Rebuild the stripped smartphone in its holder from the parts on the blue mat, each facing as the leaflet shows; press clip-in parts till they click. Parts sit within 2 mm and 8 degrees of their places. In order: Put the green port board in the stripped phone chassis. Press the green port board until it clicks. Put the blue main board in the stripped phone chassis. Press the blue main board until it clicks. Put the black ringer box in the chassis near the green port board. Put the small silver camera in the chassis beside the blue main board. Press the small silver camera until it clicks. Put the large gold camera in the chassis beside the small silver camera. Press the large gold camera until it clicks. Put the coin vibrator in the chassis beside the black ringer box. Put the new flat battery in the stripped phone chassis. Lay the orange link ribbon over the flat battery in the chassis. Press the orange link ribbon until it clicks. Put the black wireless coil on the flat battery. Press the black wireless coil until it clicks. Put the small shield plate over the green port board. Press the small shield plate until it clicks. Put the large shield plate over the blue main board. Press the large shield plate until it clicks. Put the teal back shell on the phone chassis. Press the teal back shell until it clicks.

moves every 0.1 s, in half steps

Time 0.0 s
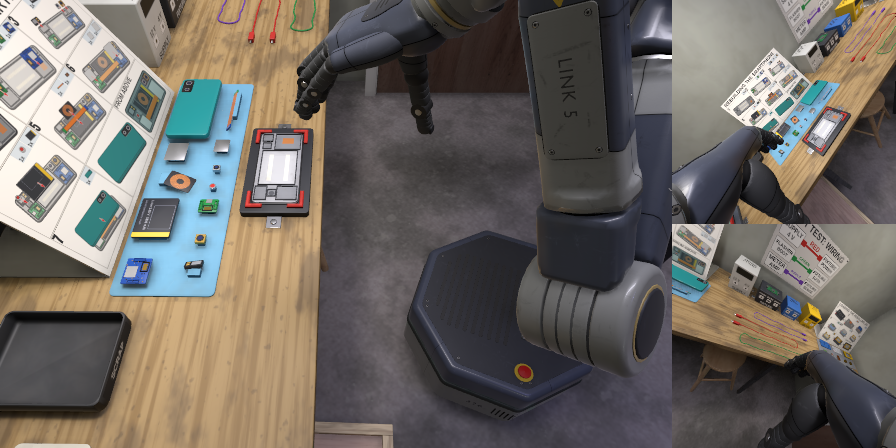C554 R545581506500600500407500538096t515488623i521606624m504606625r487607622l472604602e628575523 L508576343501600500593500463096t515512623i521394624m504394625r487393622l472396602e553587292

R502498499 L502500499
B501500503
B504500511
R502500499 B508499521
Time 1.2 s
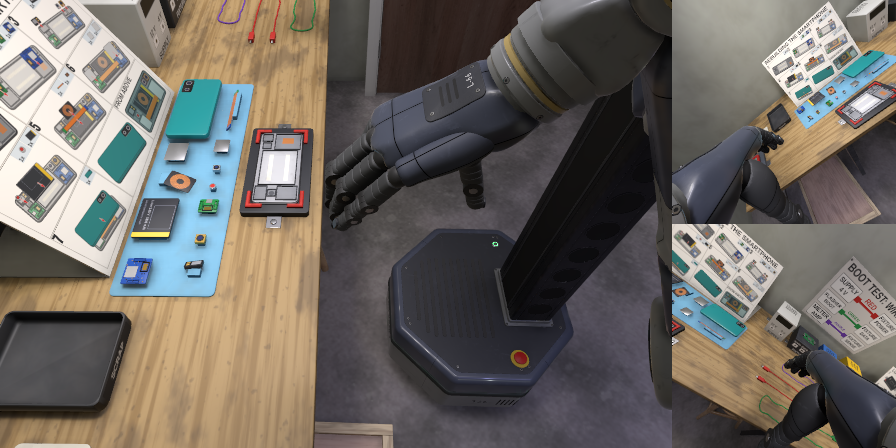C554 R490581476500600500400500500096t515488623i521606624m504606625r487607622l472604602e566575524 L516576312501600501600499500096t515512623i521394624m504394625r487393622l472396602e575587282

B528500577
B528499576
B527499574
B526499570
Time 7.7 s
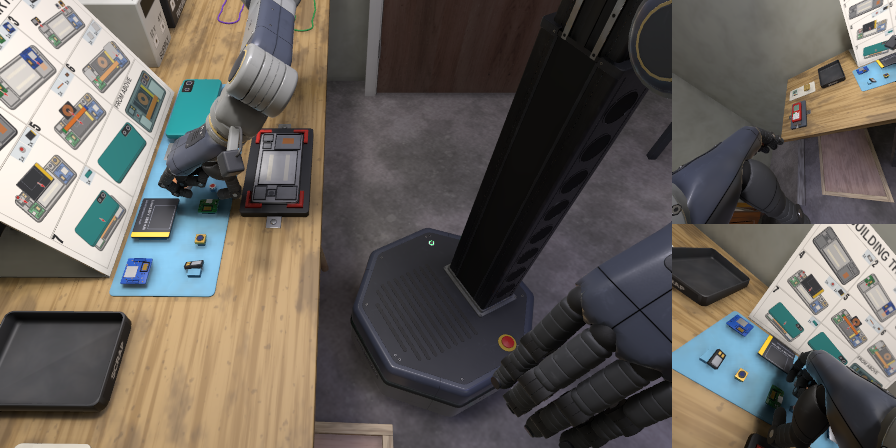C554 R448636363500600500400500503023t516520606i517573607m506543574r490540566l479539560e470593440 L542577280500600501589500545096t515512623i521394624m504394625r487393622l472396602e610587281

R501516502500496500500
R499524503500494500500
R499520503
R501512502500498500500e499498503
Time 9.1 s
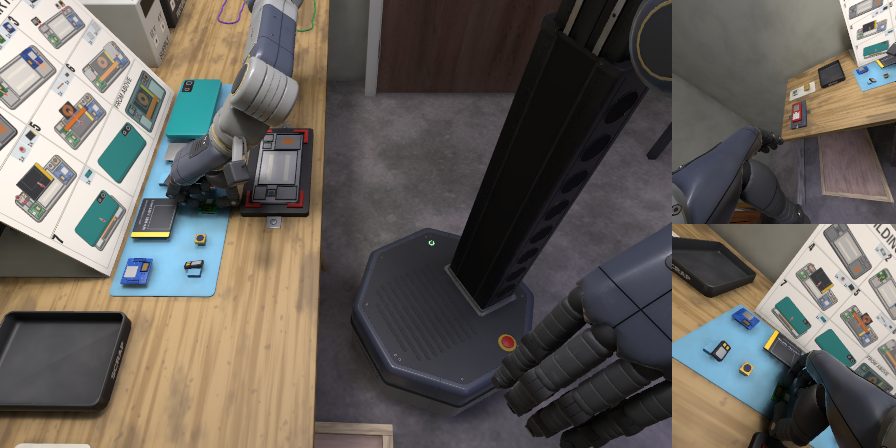C554 R448641363500600501400500500014t517527607i517567609m506543574r490540566l479539560e471594442 L542577280500600501589500545096t515512623i521394624m504394625r487393622l472396602e610587281

Rl501500497
Rt500504499i500495499m500500497r500500497
Rm500500497r500500497l501501498
Rt500504498m500500497l501500498
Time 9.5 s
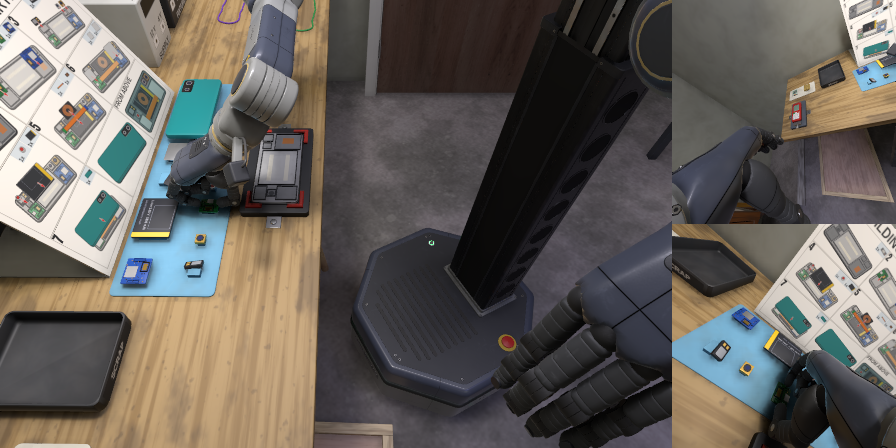C554 R448641363500600501400500500014t517525607i517566608m506543570r490540562l479540556e471594442 L542577280500600501589500545096t515512623i521394624m504394625r487393622l472396602e610587281

Ri501494498m500500497r500500497l500500498
R498498501m500500497r500500497l500500498
R499494503
R504488502498496501500m500500497r500501497l500501498
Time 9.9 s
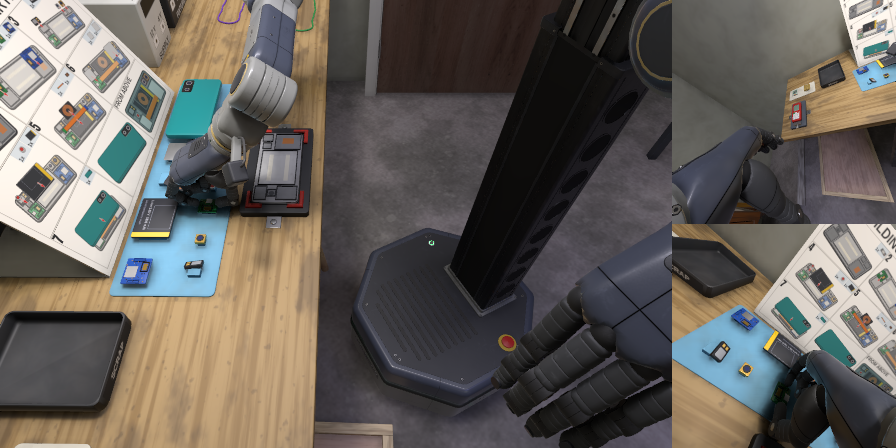C554 R448640363500600501400500500014t518526607i517566609m506543566r490540559l479540554e471594442 L542577280500600501589499545096t515512623i521394624m504394625r487393622l472396602e610587281

R505480501498488501500
R509476504500474500500
R516476504500456500500i501493497m500501498r500501499l500501498
R522480506500440500500e496476558
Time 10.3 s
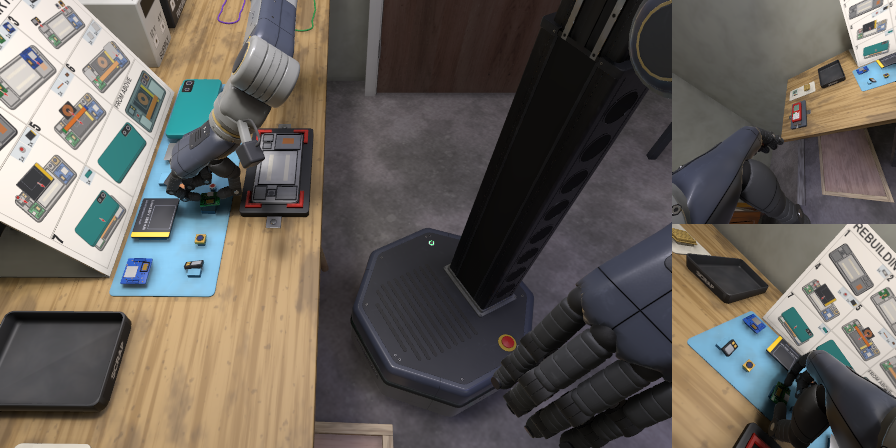C554 R450636363500600500402500480014t518526607i517566609m506544564r490541557l478541552e471592447 L542577280500600501589499545096t515512623i521394624m504394625r487393622l472396602e610587281

R525484507500432500500e497468564
R525488507499430498500r499502499e502468563
R526490506499428498500e504466560
R526492506500426500500e502460552
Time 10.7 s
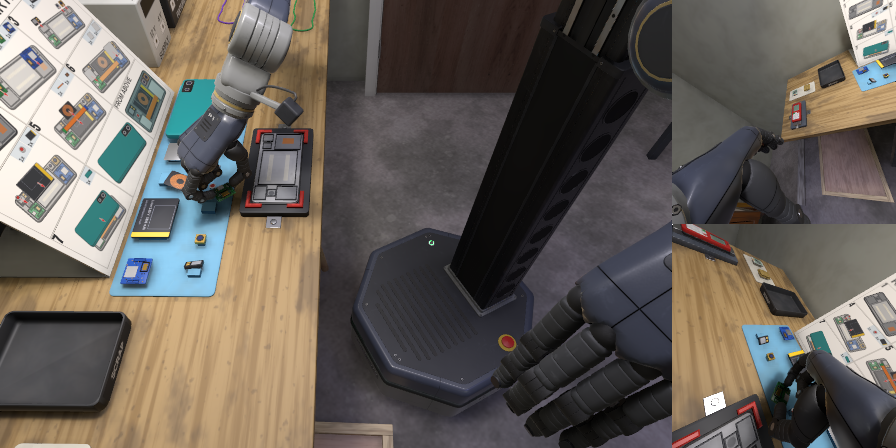C554 R455633364500600501426500432015t518526607i517566609m506544563r490543556l478542551e471584461 L542576280500600501589500545096t515512623i521394624m504394625r487393622l472396602e610587281

R526494506500426500500
R526496506499428498500
R524496505499428498500
R524498505499428498500
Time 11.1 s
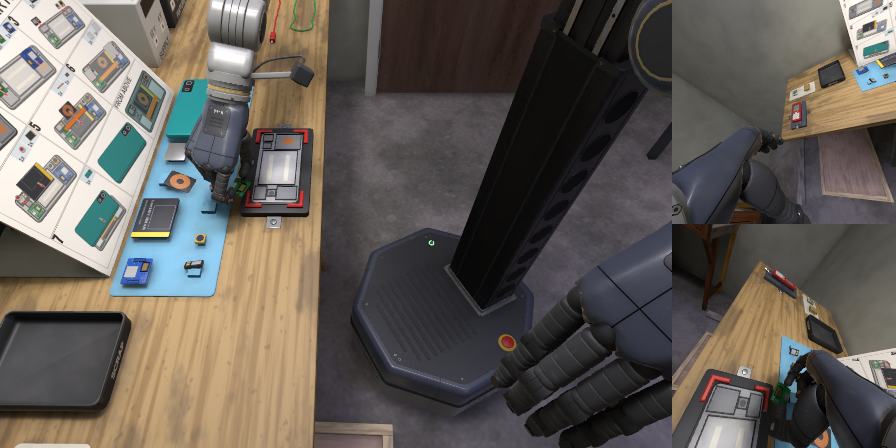C554 R461632365499600501474501403015t518526607i517566609m506544563r490543556l478542551e470575468 L542576280500600501589500545096t515512623i521394624m504394625r487393622l472396602e610587281

R524498505499428498500
R525498504499426498500
R525498504500426500500
R528502505500426500500
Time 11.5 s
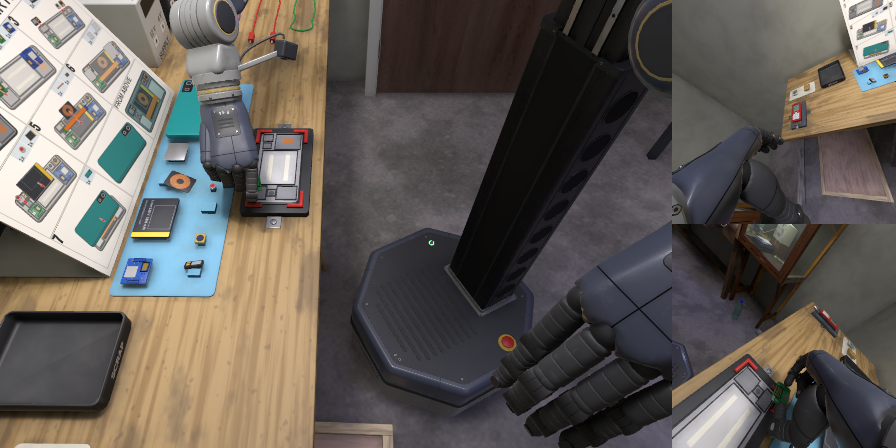C554 R466632366500600500523501403015t518526607i517566609m506544563r490543556l478542551e468574466 L542577280500600501589500545096t515512623i521394624m504394625r487393622l472396602e610587281

R528502505500426500500e488514459
R526502506500428500500e484504452
R525504504500428500500e482500445
R525506504500426500500e481496439
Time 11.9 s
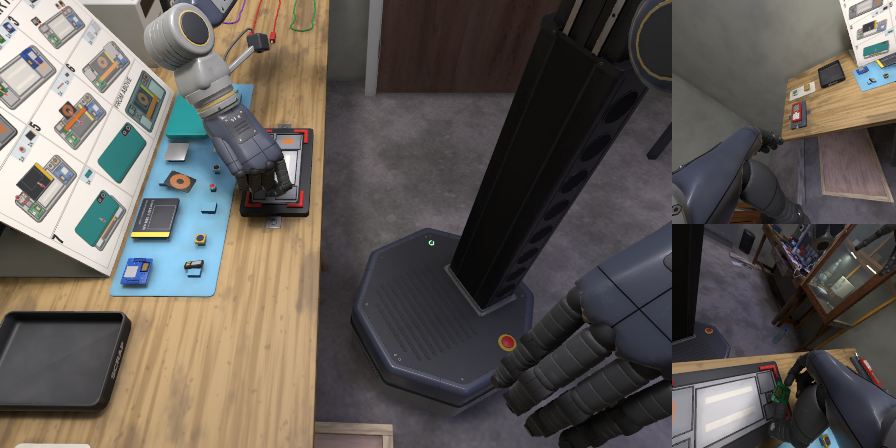C554 R472633366499600500576500435015t518526607i517566609m506544563r490543556l478542551e465576456 L542576280500600501589500545096t515512623i521394624m504394625r487393622l472396602e610587281

R526506506500426500500e483496434
R525506507500432500500e486496436
R522508506500438500500e490494443
R518510503500450500500e494496450
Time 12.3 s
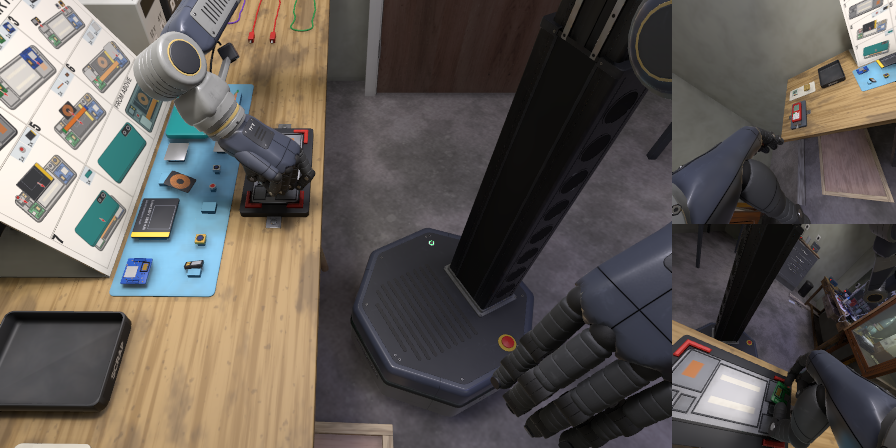C554 R477635367500600500598500482015t518526607i517566609m506544563r490543556l478542551e462575443 L542577280500600501589499545096t515512623i521394624m504394625r487393622l472396602e610587281

R513512502500466500500e497498467
R507510505500480500500t498502499m500501500
R503504505
R501502502
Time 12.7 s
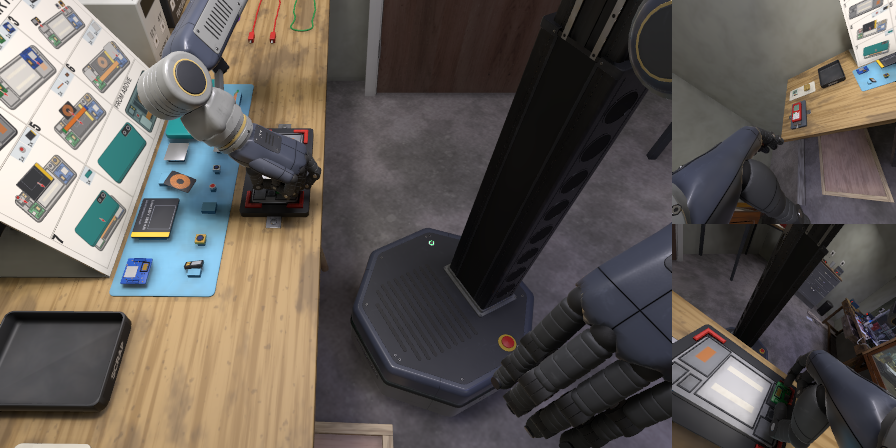C554 R479637368500600500600500500015t517526607i517566609m506545563r490543556l478542551e462575438 L542577280500600501589500545096t515512623i521394624m504394625r487393622l472396602e610587281

hold
hold
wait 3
R502500503
R502504503
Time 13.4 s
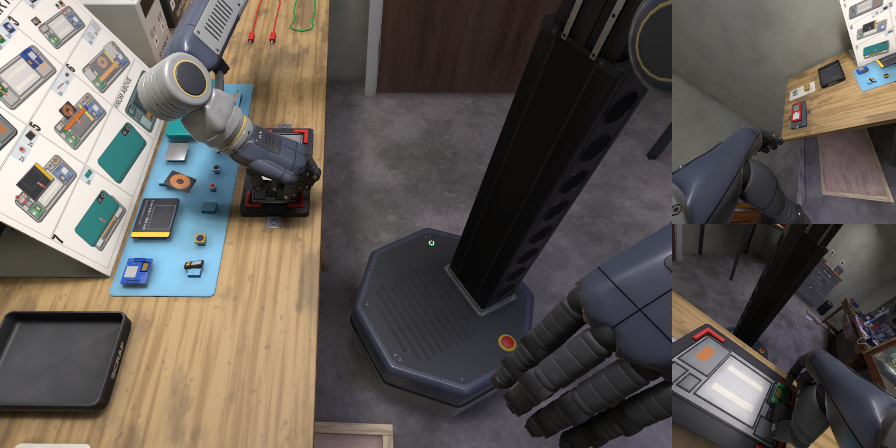C554 R479637367500600500600500500015t516526607i517566609m506545563r490543556l478542551e462575438 L542577280500600501589500545096t515512623i521394624m504394625r487393622l472396602e610587281

R501508502501498502500
R501510502
R501508502
R501504502
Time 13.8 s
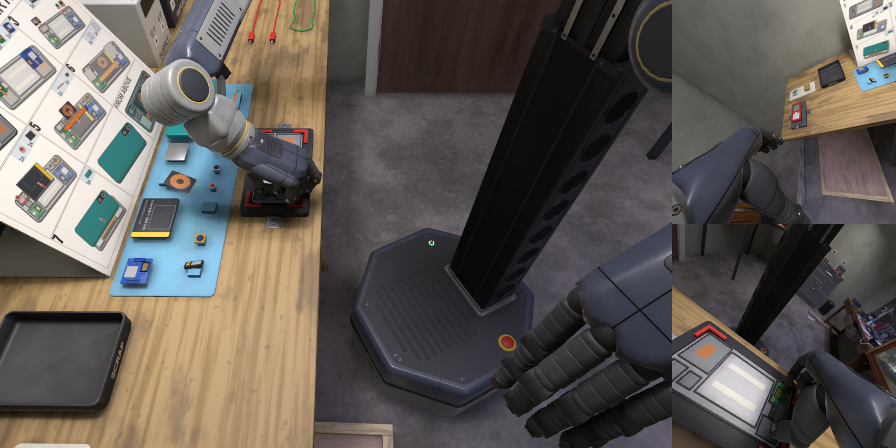C554 R479639367499600500600501500015t516526607i517566609m506545563r490543556l478542551e462576437 L542577280500600501589499545096t515512623i521394624m504394625r487393622l472396602e610587281

R501502502
hold
Rt500503498
hold
Rt500502499i501495498
Rt500501499i500498499
Rt500499500i500501500
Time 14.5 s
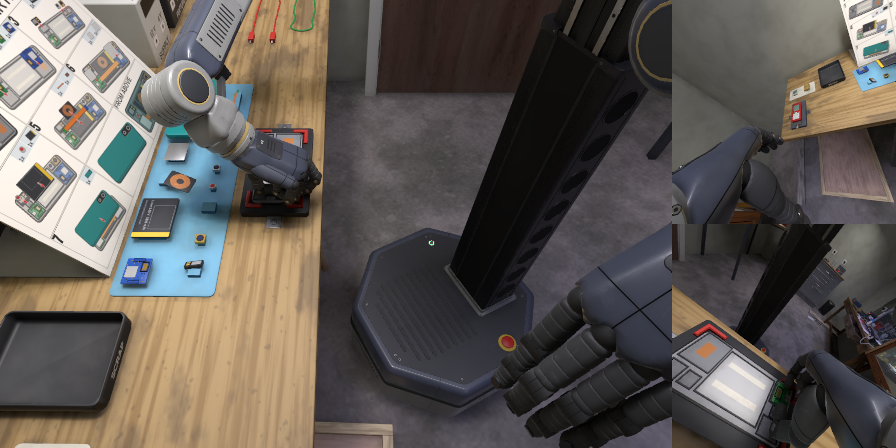C554 R479639367499600500600501500015t517526607i517566608m506545563r490543556l478542551e462576437 L542577280500600501589500545096t515512623i521394624m504394625r487393622l472396602e610587281

Rt500498500i500502500
Rt499496500i499504500
Ri499504500
Ri499505500m500500501
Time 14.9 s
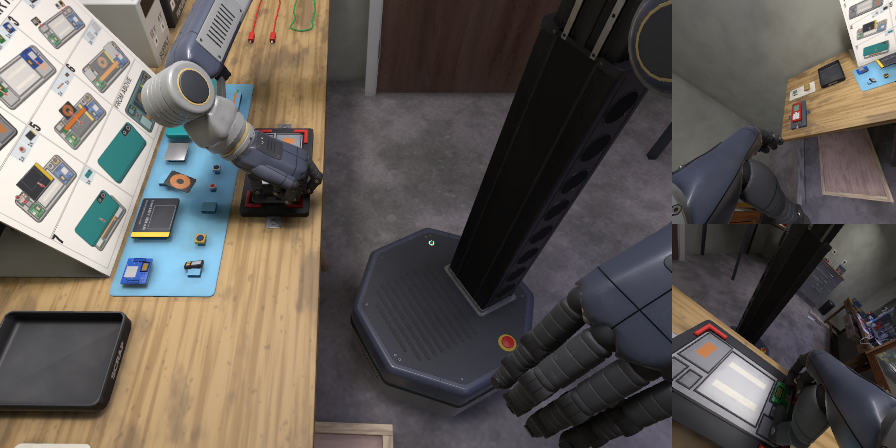C554 R479639367499600500600501500020t516522607i517569608m506545563r490543556l478542551e462576437 L542577280500600501589499545096t515512623i521394624m504394625r487393622l472396602e610587281

Rt501500500i500502500m500499505r500499502l500499501
R501498502m500500506r500498506l501498505
R501492502t501501499m500500506r500499505l500499504
R499486503m500500505r500497504l501499506
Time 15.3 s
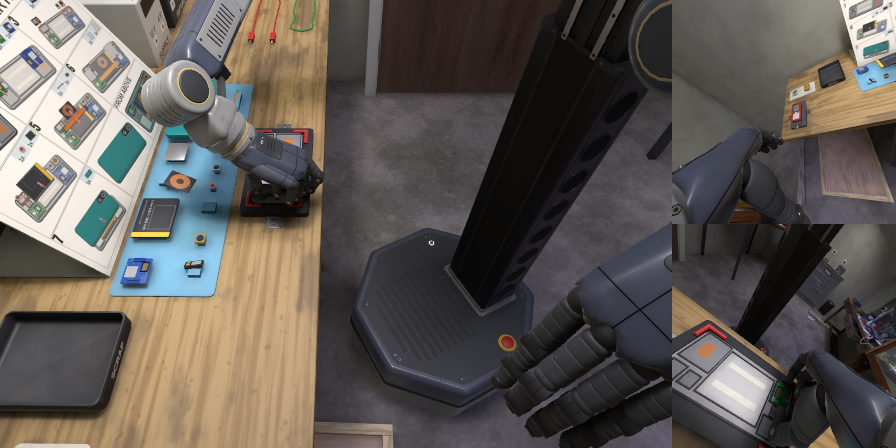C554 R479639367499600500600501500021t517522607i517571608m506545569r490541561l478540554e462576437 L542577280500600501589500545096t515512623i521394624m504394625r487393622l472396602e610587281

R489484502499500505500i500500499m500499504r500498504
R479486500500500512500m500499504l501499504
R472494500502500515500l500500502
R472502500500500516500r500501501
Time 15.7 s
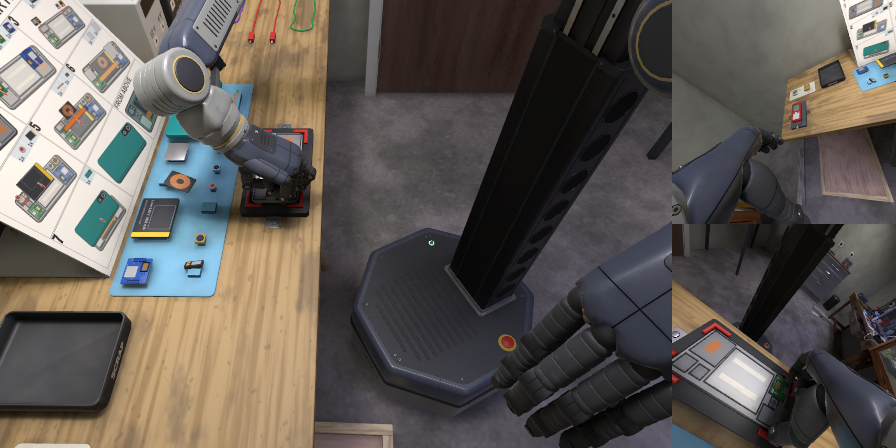C554 R474636367492600500600508501020t517523606i517571607m506544574r490539564l479539559e462573437 L542577280500600501589500545096t515512623i521394624m504394625r487393622l472396602e610587281

R484508500500500512500r500501501
R496512500r500501501
R501516502e501502497
R501516502r500500501
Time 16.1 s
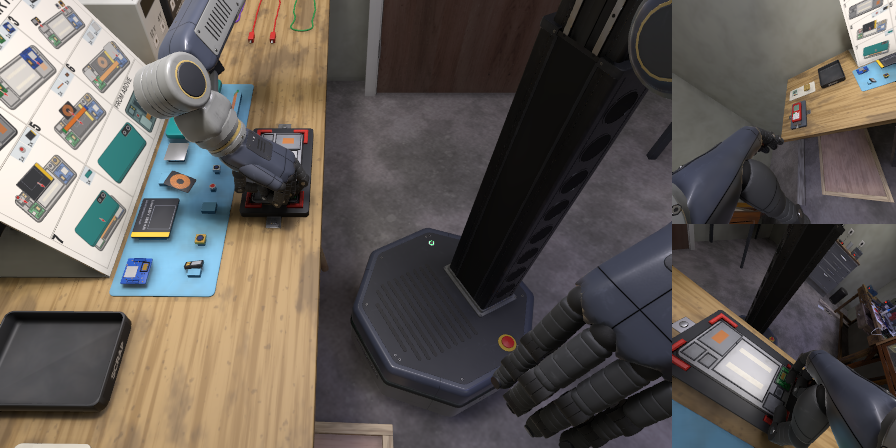C554 R472639367487599500599513501020t517523606i517571606m506544574r490540566l478539559e461573437 L542576280500600501589500545096t515512623i521394624m504394625r487393622l472396602e610587281

R499518503500500500500
R498520504i500501503
R496518505i499502504
Ri499503505
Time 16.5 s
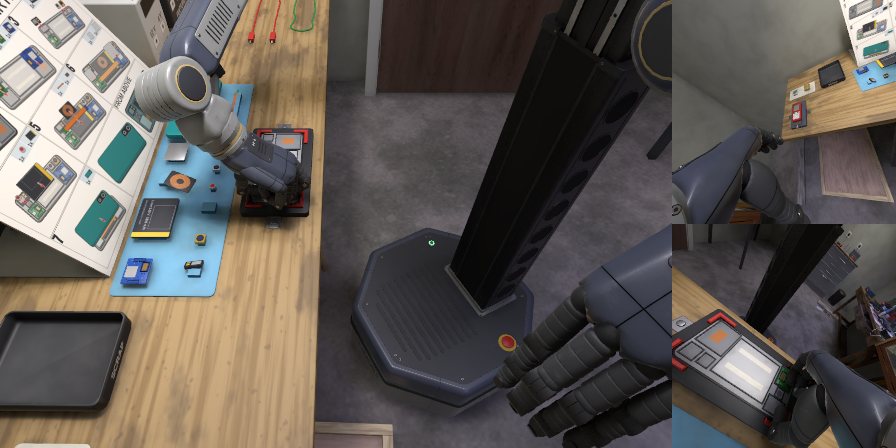C554 R473640366489599500599511500019t517523606i518569604m506544574r490540566l478539559e462573436 L542577280500600501589500545096t515512623i521394624m504394625r487393622l472396602e609587281

Ri499503506
Ri499504506
Rt499496500i498510506
R495502503t499493501i497515506
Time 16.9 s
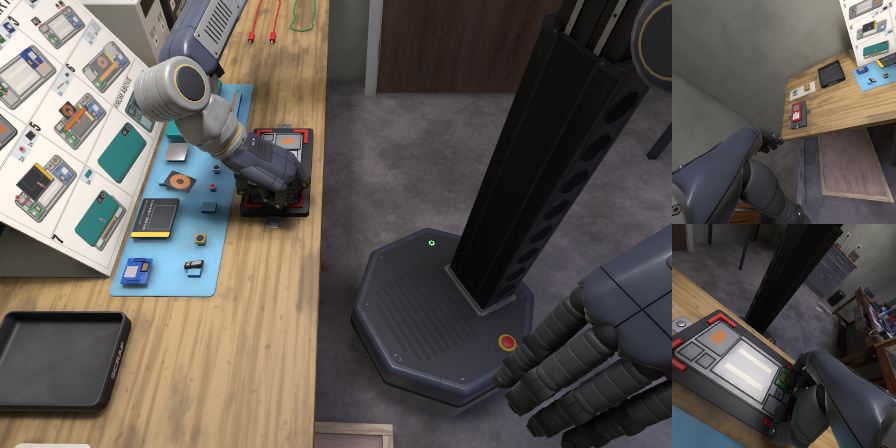C554 R473639367489599500599511501020t517522606i517569605m506544574r490540566l478539559e462573436 L542577280500600501589500545096t515512623i521394624m504394625r487393622l472396602e609587281

R495488503i497517506
R493482495499508503500i498516504
R485478486498520501500
R465478472499540498500i500501499e498488497
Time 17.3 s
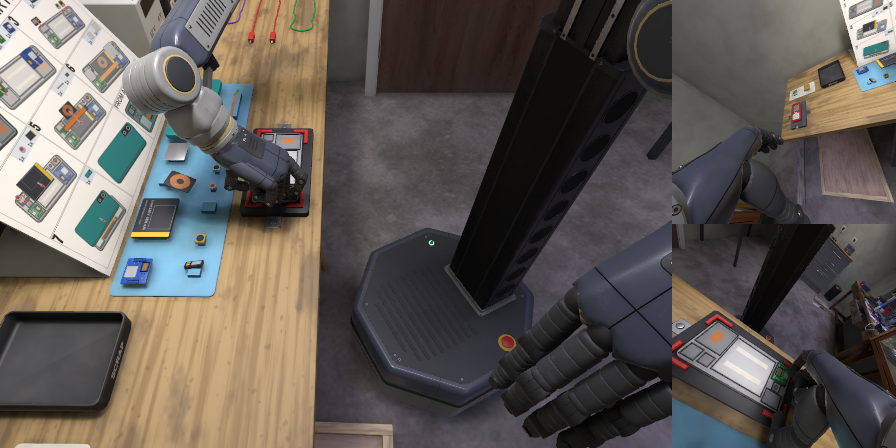C554 R470636365489599501599512493035t516516607i515587611m506544574r490540566l478539559e461572436 L541577280500600501589499545096t515512623i521394624m504394625r487393622l472396602e609587281

R445480460498558497500i501493497e498490492
R430484450498570497500i501492497e500498488
R422490445497578495500i501494498e501504486
R423494443495580496500e501504486
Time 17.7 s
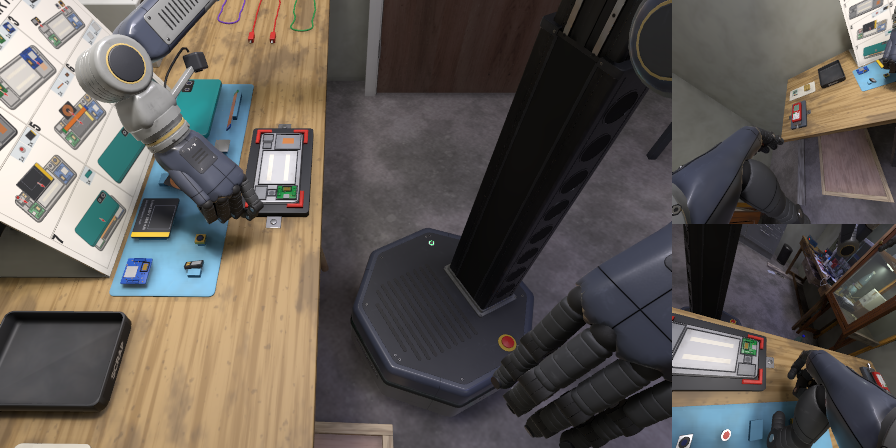C554 R455633354494600505583508445031t516516607i516579608m506544574r490540566l478539559e461571434 L542577280500600501589500545096t515512623i521394624m504394625r487393622l472396602e610587281

R423498443495580499500e501502486
R421500444495580499500e503502485
R422502445493580500500e502502483
R430504450493574500500e501500481
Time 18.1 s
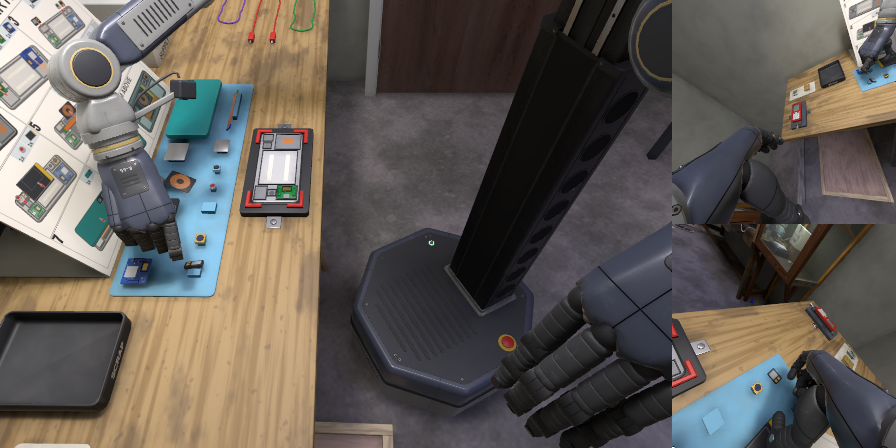C554 R438633341499600504536504407030t516516607i516579608m506544574r490540566l478539559e461571430 L542576280500600501589500545096t515512623i521394624m504394625r487393622l472396602e610587281

R440506456494564501500e501498478
R456510468495548503500e501502478
R473510481497530502500e503502485
R489508493498514501500
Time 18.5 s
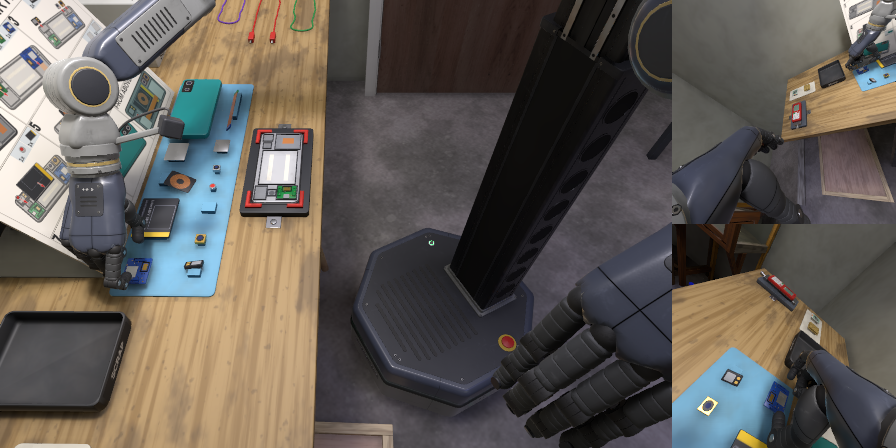C554 R428635333500600501501501400030t516516607i516579608m506544574r490540566l478539559e462571426 L542576280500600501589499545096t515512623i521394624m504394625r487393622l472396602e610587281

hold
hold
R502500503
hold
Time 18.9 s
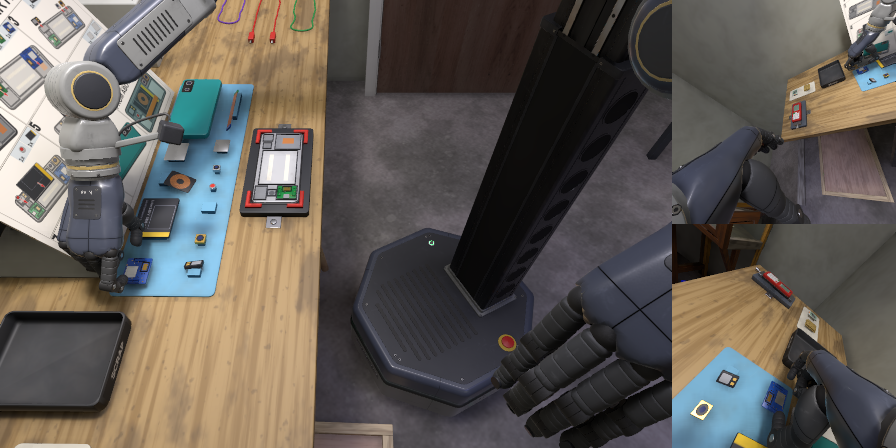C554 R427636333500600501497501400030t516516607i516579608m506544574r490540566l478539559e462571425 L542577280500600501589500545096t515512623i521394624m504394625r487393622l472396602e610587281

hold
hold
R501504502
R501510502
R501518502498498501500
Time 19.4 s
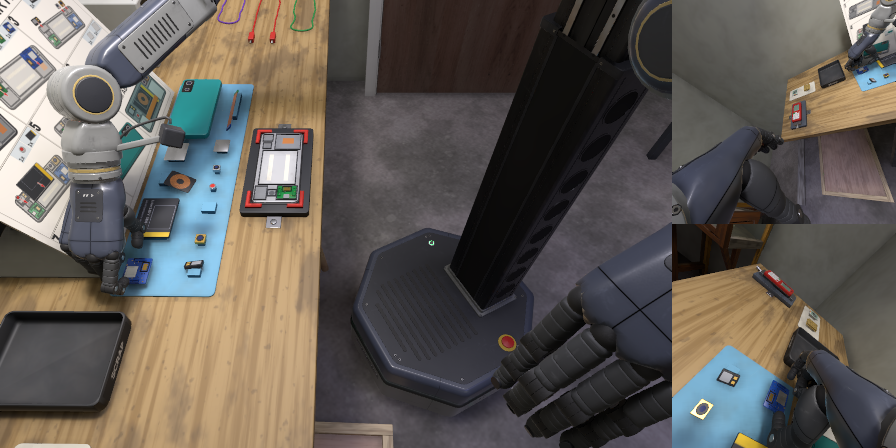C554 R427637332500600500498500400030t516516607i516579608m506544574r490540566l478539559e462572425 L542577280500600501589500545096t515512623i521394624m504394625r487393622l472396602e610587281

R499522503498496501500
R499520503
R501512502
hold
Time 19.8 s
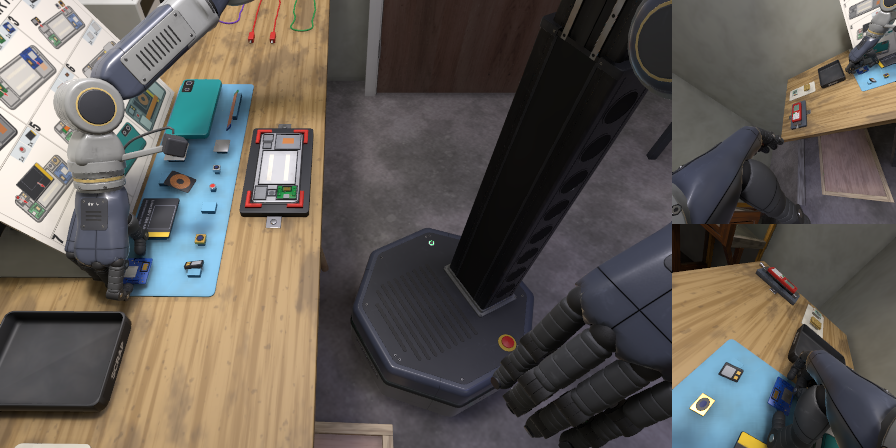C554 R427641332499600500499500400030t516516607i516579608m506544574r490540566l478539559e463575424 L542577280500600501589499545096t515512623i521394624m504394625r487393622l472396602e610587281

R501500502
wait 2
Rt500503499i500496500
Rt501511499i501488500
Rt501512499i501488500
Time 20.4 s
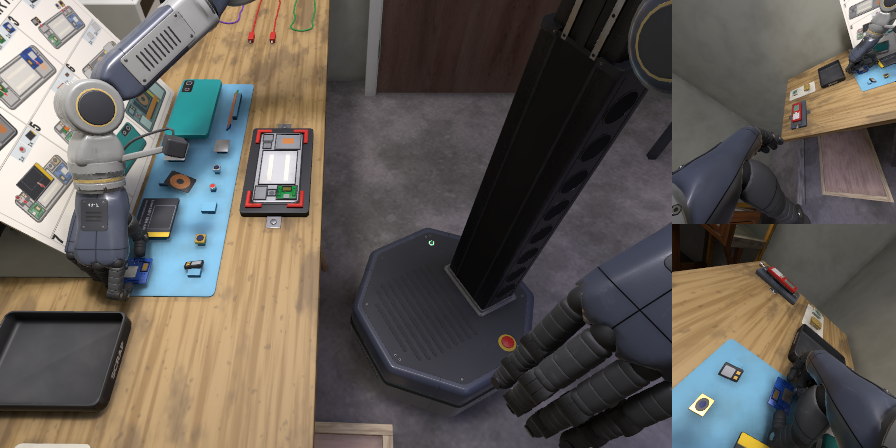C554 R427641332499600500499500400025t516519607i516574608m506544574r490540566l478539559e463575424 L542577280500600501589500545096t515512623i521394624m504394625r487393622l472396602e610587281

Rt500502499i500499499m500500499r500500499
Rt501504498i501497497m500500497r500500497l501500497
hold
Rm500500497r500500497
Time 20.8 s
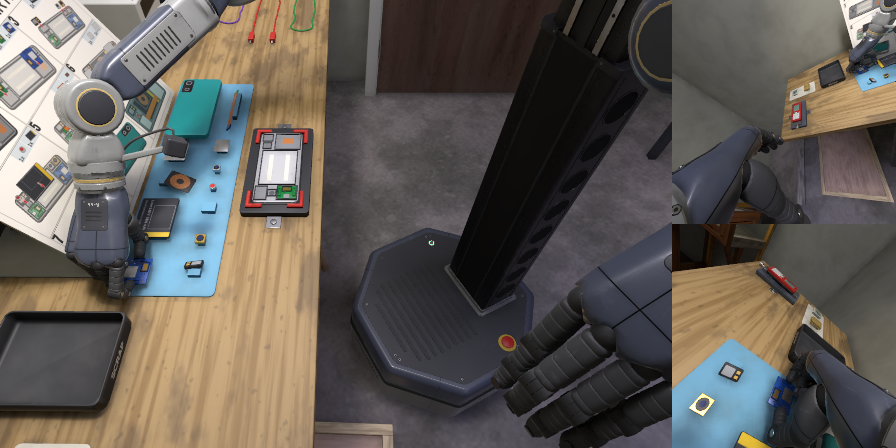C554 R427641332499600500499500400023t517521606i517573607m506544572r490540564l479539557e463575424 L542577280500600501589499545096t515512623i521394624m504394625r487393622l472396602e610587281

Rt500505499i501495499m500500497r500500497l501500498
Rm500500497l501500498
Ri500495499m500500497r500500497l500500498
Rm500500497r500500497l500500498
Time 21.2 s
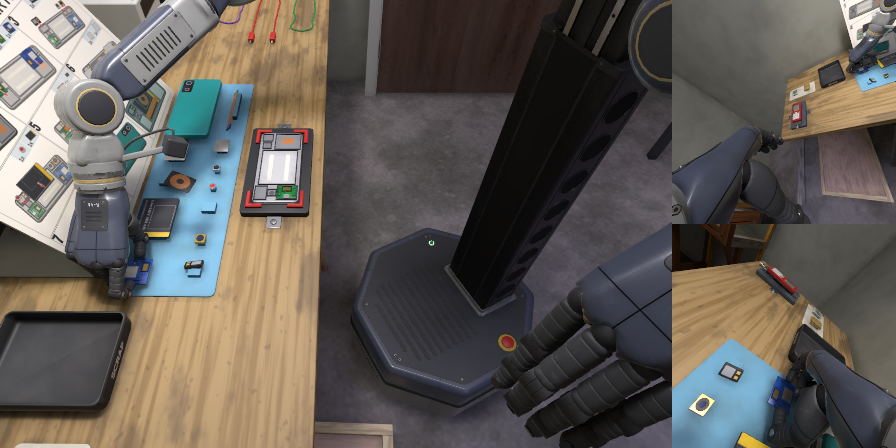C554 R427641332499600500499500400023t517521606i517573607m506544568r490540561l479539555e463575424 L542577280500600501589500545096t515512623i521394624m504394625r487393622l472396602e610587281

hold
R502494503m500500497r500501498l500501498
R502490503
R506482510500504500500
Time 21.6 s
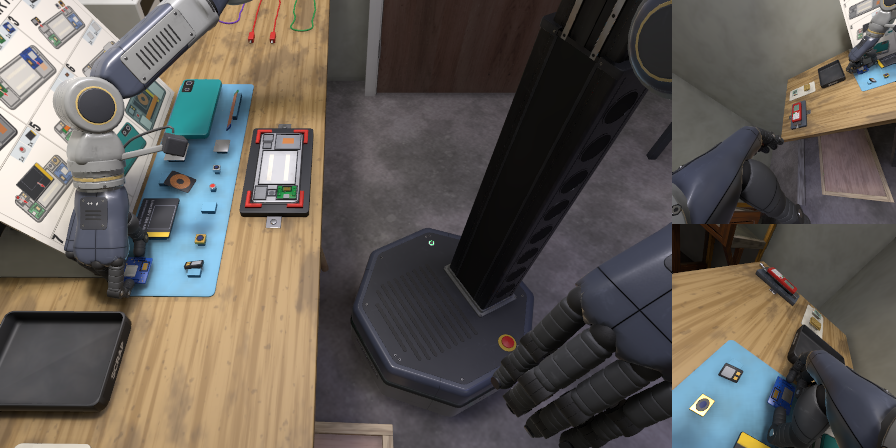C554 R427641332499600500499500400023t517521606i517573607m506544565r490540558l479540553e463575424 L542577280500600501589499545096t515512623i521394624m504394625r487393622l472396602e610587281

R514474520500512500500m500501498r500501499l500501499
R529472539498526501500e486466568
R543474558498538501500e486448589
R551482568499544498500r499501499l500501499e493442585
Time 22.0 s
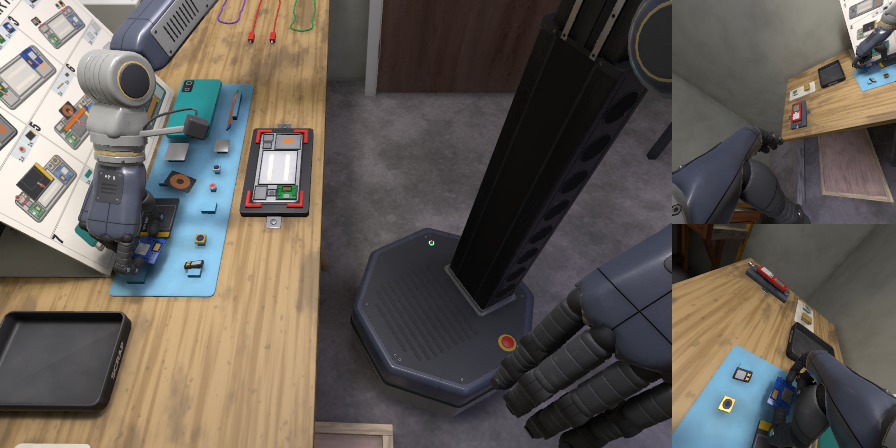C554 R432635340498600500481500402023t517521606i517573607m506545563r490541557l478541552e460567439 L542577280500600501589499545096t515512623i521394624m504394625r487393622l472396602e610587281

R558490568500546496500e503470574
R560492567501546497500e511500567
R560494572502550499500r500502499e516514564
R562496580500556500500e521522564
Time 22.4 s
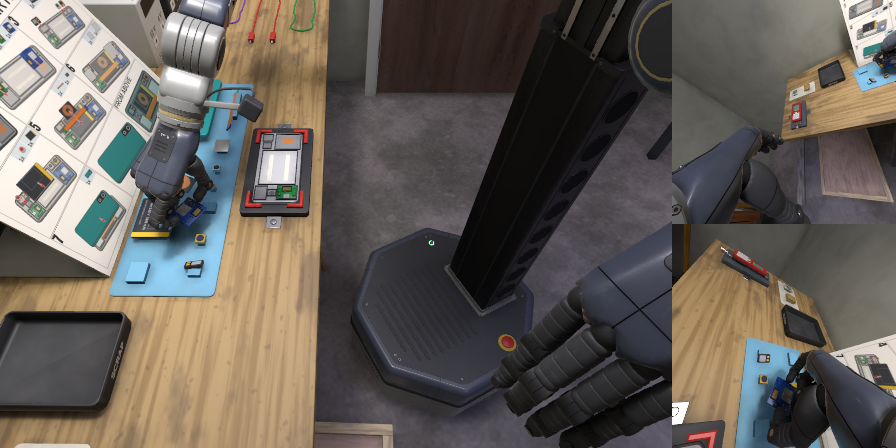C554 R443633354499600500452500412023t517521606i517573607m506545563r490542556l478542551e462564455 L542577280500600501589499545096t515512623i521394624m504394625r487393622l472396602e610587281

R569498587499562498500e526534557
R573500594501566497500e528544549
R575502598502568499500e528548537
R575506598502570499500e527552523
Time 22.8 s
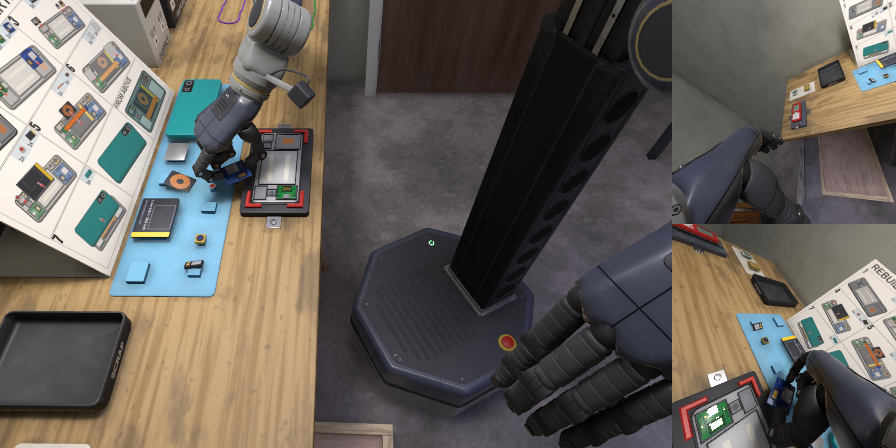C554 R461633376500600499413499450023t517521606i517573607m506545563r490543556l478542551e469573467 L542576280500600501589500545096t515512623i521394624m504394625r487393622l472396602e610587281

R573510594502568499500e526554513
R569514587503560501500e524552505
R555514572504548500500e522546501
R537516548503534498500e517534497
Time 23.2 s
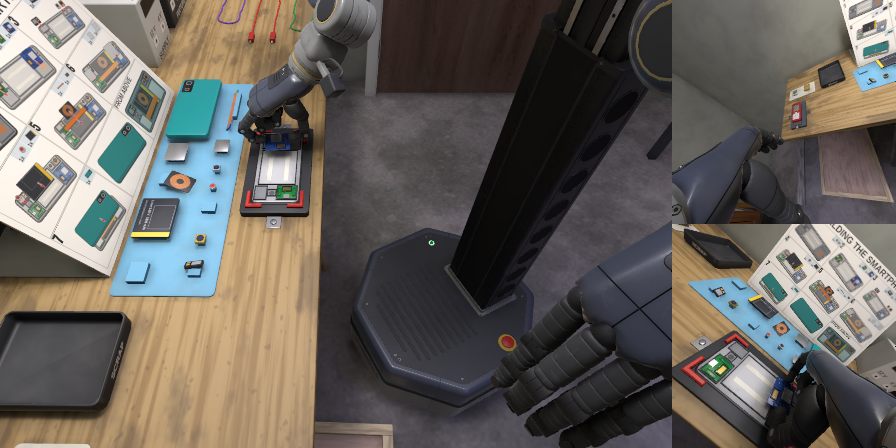C554 R475635394499600499400499492023t517521606i517573607m506545563r490543556l478542551e475584471 L542576280500600501589499545096t515512623i521394624m504394625r487393622l472396602e609587281

R520516527503520498500
R510512513
hold
hold
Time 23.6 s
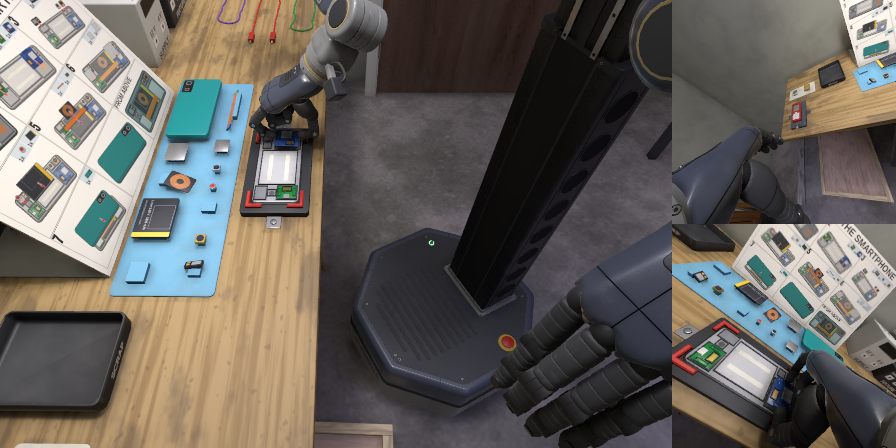C554 R477638398500600500400500501023t517521606i517573607m506545563r490543556l478542551e476586471 L542577280500600501589499545096t515512623i521394624m504394625r487393622l472396602e609587281

hold
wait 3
R501502502
R499504503
R500506504
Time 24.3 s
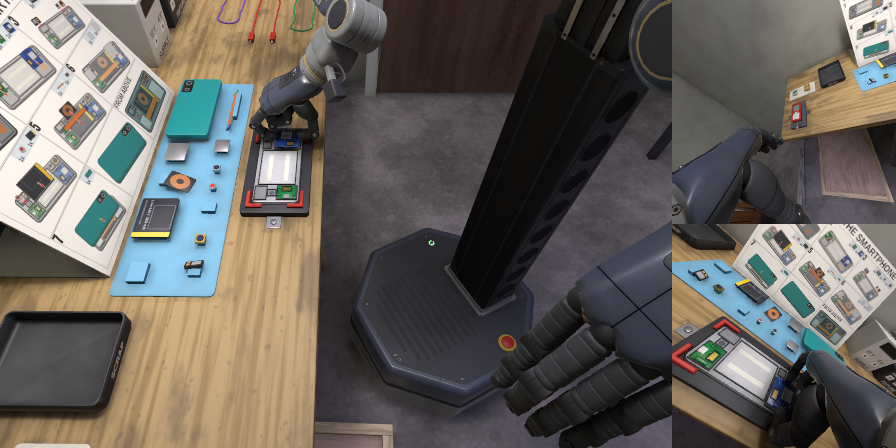C554 R477638398500600500400500501023t517521606i517573607m506545563r490543556l478542551e476586471 L542577280500600501589500545096t515512623i521394624m504394625r487393622l472396602e609587281

R501508506
R502506503
R501504502
hold
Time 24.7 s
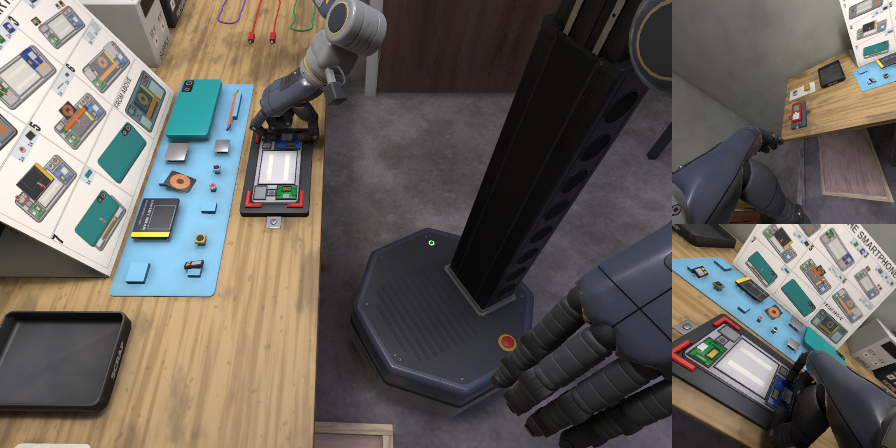C554 R477639398500600500400500501023t517521607i517573607m506545563r490543556l478542551e477587471 L542576280500600501589500545096t515512623i521394624m504394625r487393622l472396602e609587281

hold
Rt499504499i501497499
Rt500501500i500499500
Rt500499500i500501500
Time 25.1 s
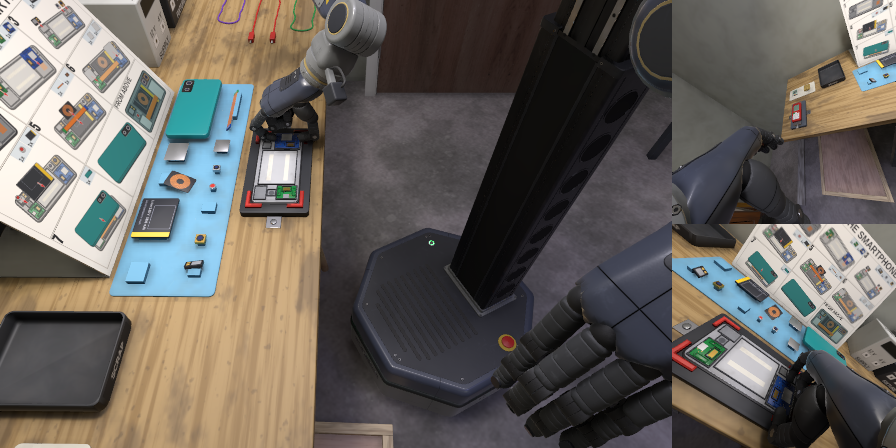C554 R477639398500600500400500501023t516521607i517573607m506545563r490543556l478542551e477587471 L542577280500600501589500545096t515512623i521394624m504394625r487393622l472396602e609587281

Rt500497500i499502500
Rt498496500i499504500
Rt500497500m500499502r500499502l500499501
Rm500499505
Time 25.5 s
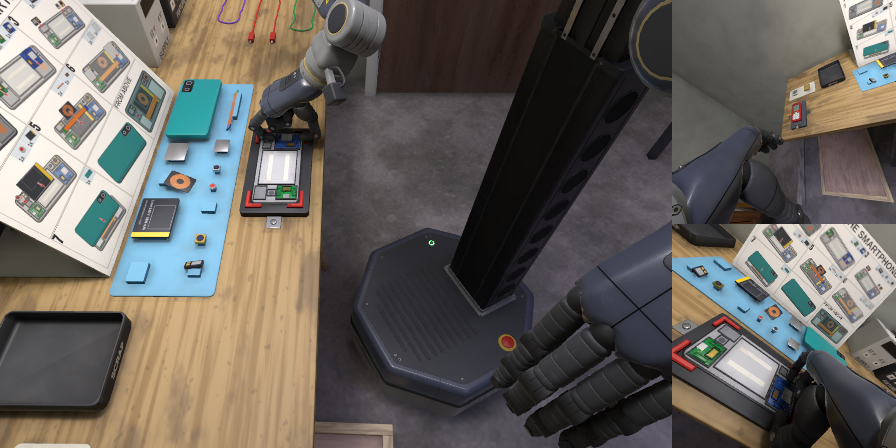C554 R477640398500600500400500501028t515517607i516576607m506545563r490543556l478542551e477587471 L542577280500600501589499545096t515512623i521394624m504394625r487393622l472396602e609587281

R501500502m500499506r500497503l501497503
Rr500498503
R501494502l501499502
R504486502
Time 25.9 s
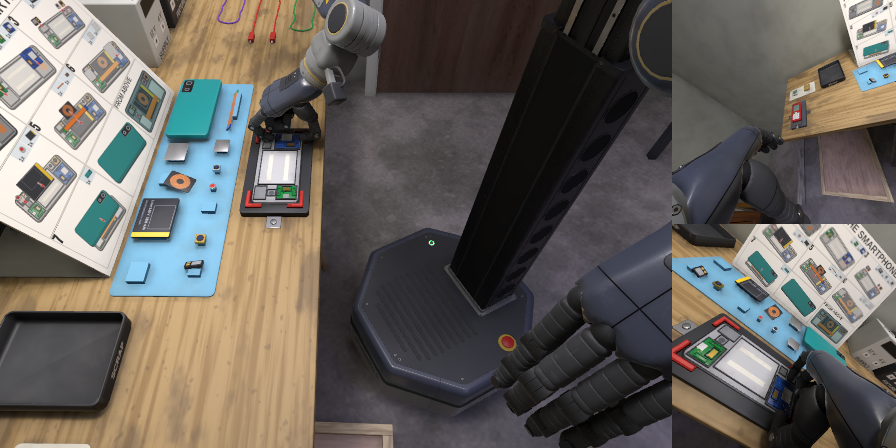C554 R477639398500600500400500501029t516517607i516577607m506544569r490540560l478539554e477587471 L542577280500600501589500545096t515512623i521394624m504394625r487393622l472396602e609587281

R515482503500500493500m500500502r500500503l500500503
R527484503500500488500m500500503r500500504l500500503
R536494502498500485500m500500504r500500504l500500503
R537502504500500484500
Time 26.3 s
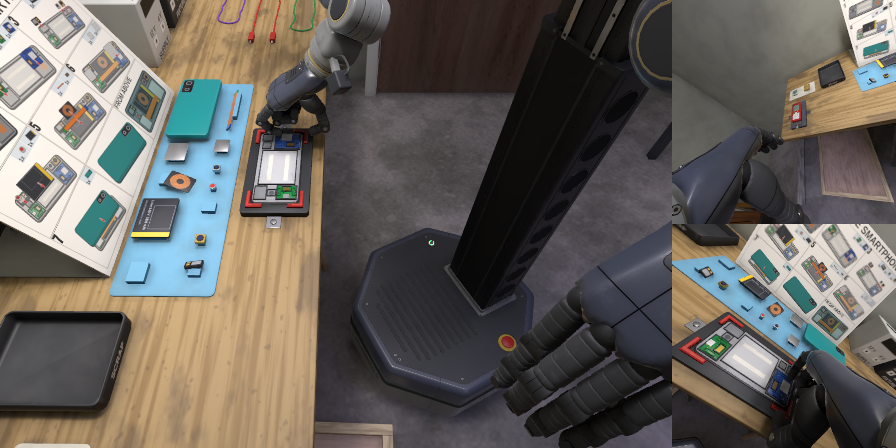C554 R483636399507600500400507501029t516517607i516577607m506544572r490540564l478539557e478588471 L542577280500600501589499545096t515512623i521394624m504394625r487393622l472396602e609587281

R523508503m500500502r500500502l501500502
R508512502
R503516501499500498500e499496503
R501518502r500500501l500500501
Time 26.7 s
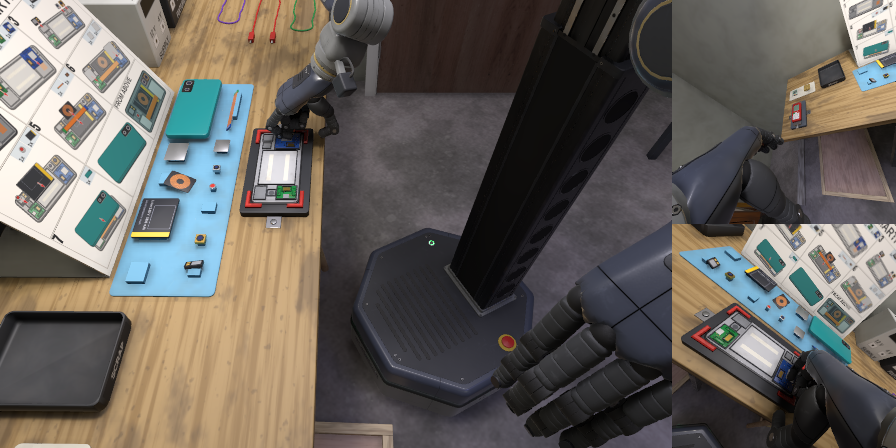C554 R485639399511599500401511501028t516517607i516576606m506544574r490540565l479539559e479589471 L542576280500600501589500545096t515512623i521394624m504394625r487393622l472396602e609587281

R501518502
R503520501i499502503
R504520500i499503504
Ri499504505
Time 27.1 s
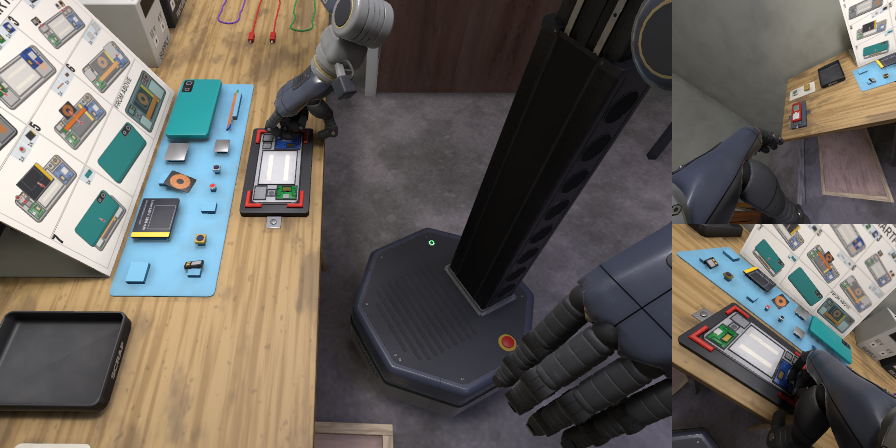C554 R485640399509600499400509502027t516517607i517574604m506544574r490540566l479539560e479589472 L542576280500600501589500545096t515512623i521394624m504394625r487393622l472396602e609587281

Ri499505506
hold
R505514501t500504500i499500505
R505502501t501510500i500498504
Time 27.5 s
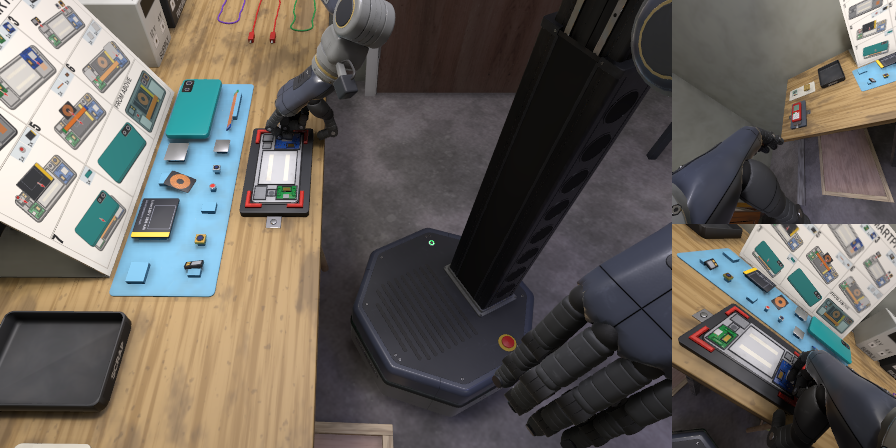C554 R485639399509600499400509502027t516517607i517574605m506544574r490540566l479539560e479589472 L542577280500600501589500545096t515512623i521394624m504394625r487393622l472396602e609587281

R504488500501496495500t500505500i500497503
R499482491502490496500t500502500i500496501
R491478480503480501500i501494500
R478480462501464506500t500501500
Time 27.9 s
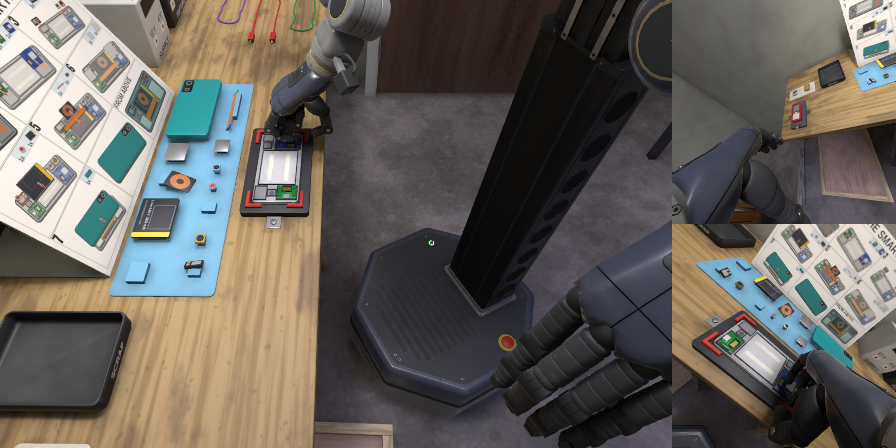C554 R484635395510600502401510490018t516523607i517569608m506544574r490540566l479539560e477588470 L542576280500600501589500545096t515512623i521394624m504394625r487393622l472396602e609587281

R468484445499448510500t501503500e469452486
R460488431498434513500t500500499i500499499e467440491
R456490424496426514500t500502499i500497499m500500499r500500499l500500499e475440496
R455492422494426513500t500502500i499500500m500500501r500499500l501500500e480442502
